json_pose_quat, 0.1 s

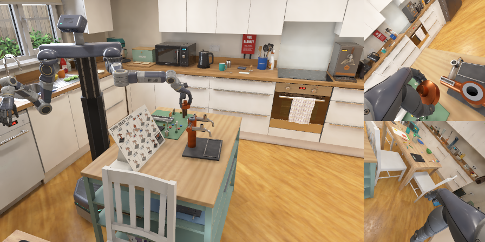R 330 -405 256, 0 0 -100, 100 0 0, 96, tips 15 -12 123, 21 106 124, 4 106 125, -13 107 122, -28 104 102. L 356 666 280, 0 0 -100, 55 -84 0, 60, tips 15 -9 124, 24 -83 125, 6 -83 125, -10 -42 56, -22 -41 51. Base. Camera 1889 331 877, -89 18 -42, 20 98 0
{"right": {"position": [0.330, -0.405, 0.256], "rotation": [0.001, -0.707, -0.707, 0.001], "gripper": 0.096, "thumb": [0.015, -0.012, 0.123], "index": [0.021, 0.106, 0.124], "middle": [0.004, 0.106, 0.125], "ring": [-0.013, 0.107, 0.122], "little": [-0.028, 0.104, 0.102]}, "left": {"position": [0.356, 0.666, 0.280], "rotation": [0.002, 0.958, 0.287, -0.002], "gripper": 0.060, "thumb": [0.015, -0.009, 0.124], "index": [0.024, -0.083, 0.125], "middle": [0.006, -0.083, 0.125], "ring": [-0.010, -0.042, 0.056], "little": [-0.022, -0.041, 0.051]}, "base": [0.000, 0.000, 0.000]}

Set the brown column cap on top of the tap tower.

{"right": {"position": [0.330, -0.405, 0.255], "rotation": [0.001, -0.707, -0.707, 0.000]}, "left": {"position": [0.408, 0.677, 0.280], "rotation": [0.000, 0.967, 0.253, 0.003], "gripper": 0.045, "thumb": [0.015, -0.032, 0.121], "index": [0.023, -0.072, 0.124], "middle": [0.006, -0.071, 0.123], "little": [-0.022, -0.042, 0.050]}}
